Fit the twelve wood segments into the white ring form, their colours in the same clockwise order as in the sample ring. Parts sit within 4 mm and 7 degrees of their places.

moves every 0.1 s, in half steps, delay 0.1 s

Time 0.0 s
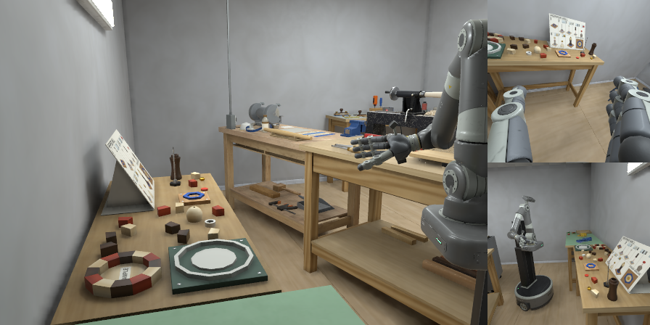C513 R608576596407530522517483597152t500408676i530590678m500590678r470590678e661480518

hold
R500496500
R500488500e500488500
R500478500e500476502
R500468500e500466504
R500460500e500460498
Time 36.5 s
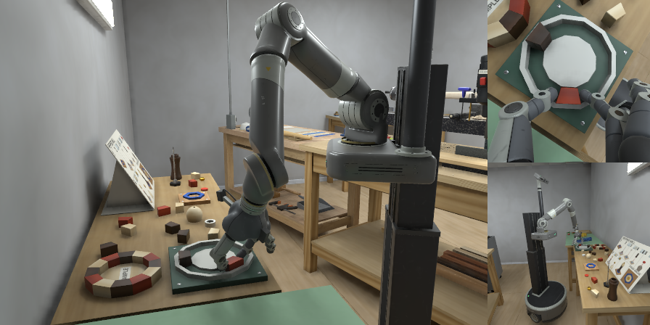C513 R491610467472589536571494570042t500466676i530609668m500531679r470610668e523472502

R495478511500496500500i500510493r500511492
R481474534502488500500i500507495r500509493
R466472560502482502500i500506496
R456478579500476502500i500505496
R449482592500472502500
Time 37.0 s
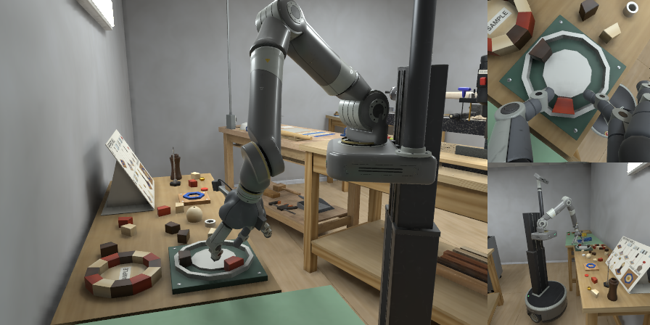C513 R485604476467588534563494577054t500461676i530623659m500538679r470623658e524464514

R446486596500470502500r500501499
R446490596500470502500
R448494596502472504500i500503497e500480576
R448494596500472504500i500503497e502484576
R446494596500470502500
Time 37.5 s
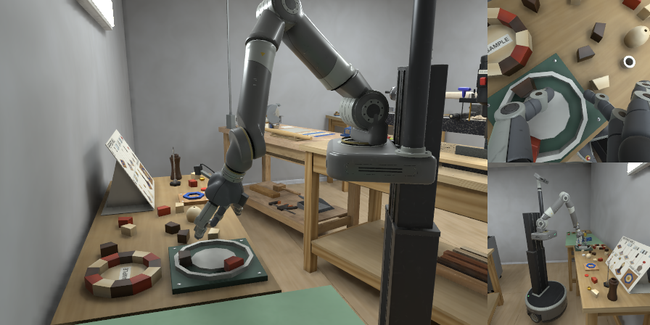C513 R471601500458587525542494591054t500461676i530620661m500538679r470624657e525458531

R446496596500470502500i500503497
R445498594500470504500i500503497
R446498596500470504500i500503497
R446500598498470502500i500503497
R444500598498470502500
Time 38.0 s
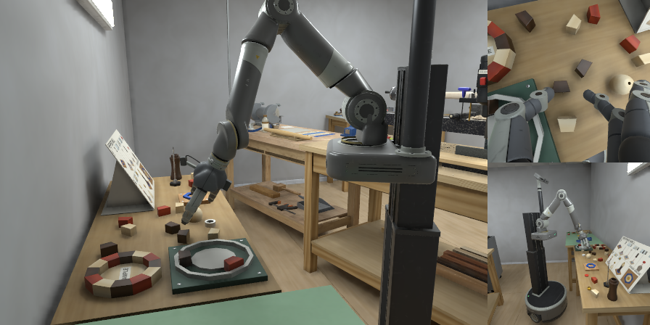C513 R454600529450586510510494599054t500461676i530617664m500538679r470624657e527455555

R444500596498470504500
R443500594498470504500
R442502597498472504500i500506495
R442504596498472504500
R442506596498470504500
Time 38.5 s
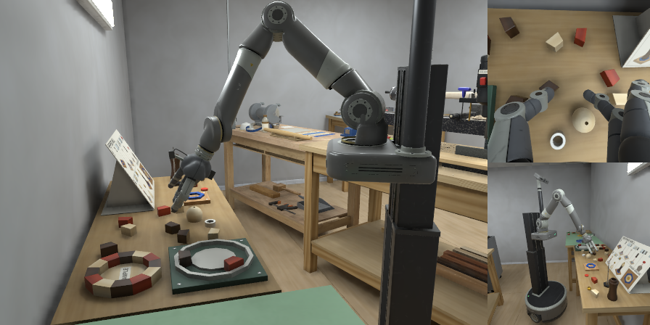C513 R439601555448585495482495598054t500461676i530616664m500538679r470624657e528461576

R443510594498470502500i500505496
R449514586498474502500i500505496
R455516571498478504500i500505496
R472518545498486502500i500504496
R488518521i500503497
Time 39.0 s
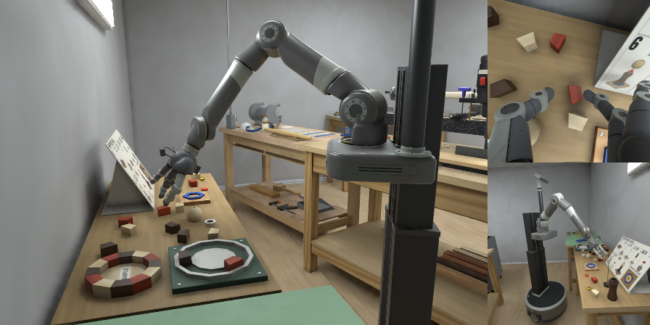C513 R426604576449584481459496591054t500461676i530622660m500538679r470624657e526471590

R494512505500500502500
R498504500
hold
R500498500
hold
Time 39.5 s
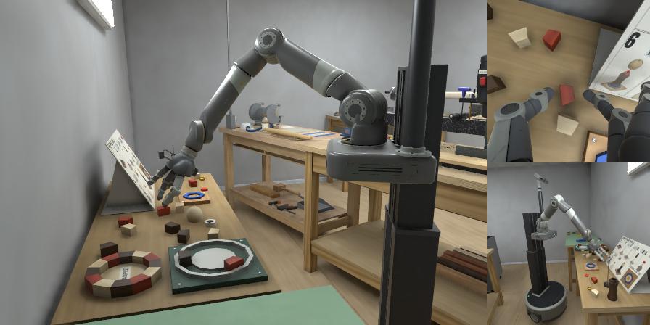C513 R424607579449584479457496590054t500461676i530624657m500538679r470624657e525475593

hold
hold
R500498498
hold
hold
hold
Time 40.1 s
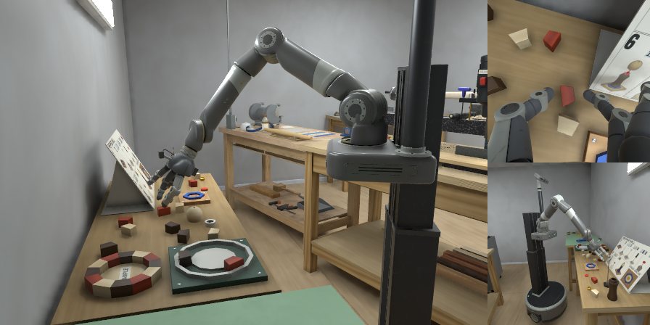C513 R424607579449584480457496590054t500461676i530624657m500538679r470624657e525475592

R500512502500498500500t500509500m500491500
R498524502500494500500t500512500m500487500
R498530502t500512500m500487500
R500530500t500502499m500497499
R500522500t500504499i500496503m500495498r500496503
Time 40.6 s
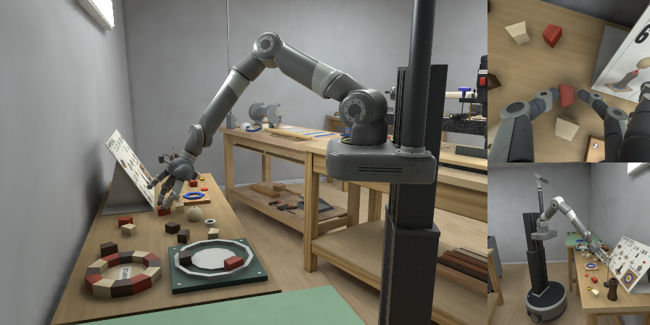C513 R424612579450584478454496589032t500471676i530624657m500526679r470624657e524479594

R500514500t500501500i500501500m500498500r500501500
Rt500504499i500498502m500495499r500498502
Rt500503500i500496504r500496504
Ri500493505r500493506
R502496500
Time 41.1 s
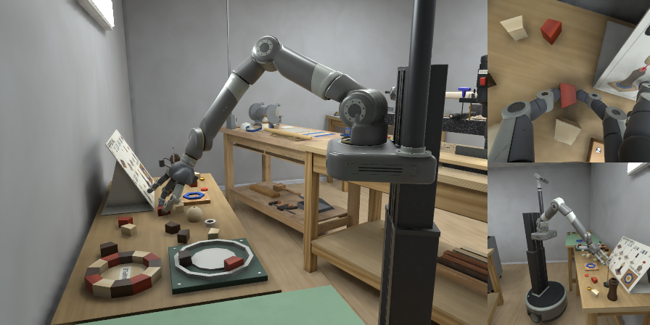C513 R424615579450584478455496589028t500473676i530620661m500524678r470620661e523482596

R502484498i500497502r500497502
R503472494500502500500i500497502r500497502
R511458471500510500500i500497503r500497502
R520450444500520500500
R530454417500530500500
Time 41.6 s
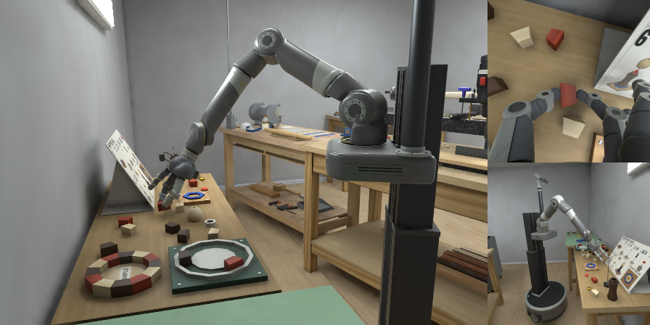C513 R426607575448584481460496591028t500473676i530615665m500524678r470615665e525476593

R536466400500536500500
R539476393502538498500
R539482391502540498500e492458398
R539486389500540500500e492470402
R541492391500540500500e491478394
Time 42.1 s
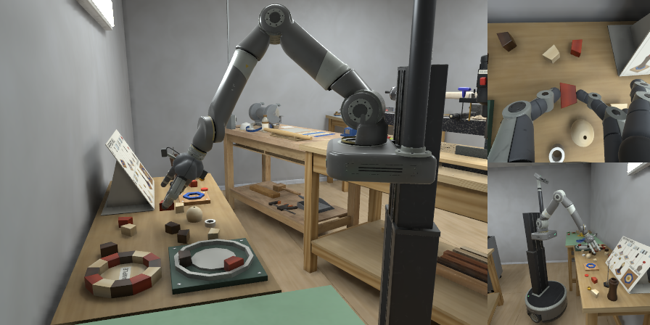C513 R437599545445584502498496600028t500473676i530613666m500524678r470614665e525459565

R537492392500540500500e491486392
R539494389502540498500e491494396
R539496389502540498500
R537496390500540500500
R537498388500540500500
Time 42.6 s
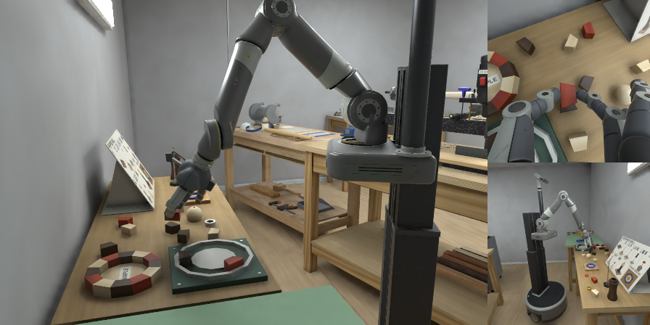C513 R448597515450584523536496593028t500473676i530613666m500524678r470614665e523458538

R537500388500540498500
R535502390500540498500
R535504390500540500500
R535506390502540500500
R535508394502540500500e492554418
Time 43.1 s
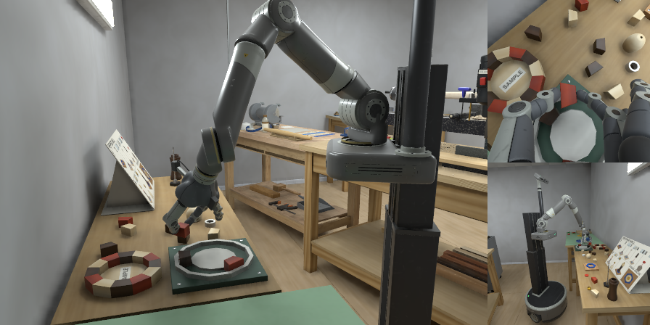C513 R457597488461584538566496575028t500473676i530613666m500524678r470614665e522464519

R532510404500536500500
R528514421500530500500
R517518448500518500500
R507518473498510500500
R503510494498504500500
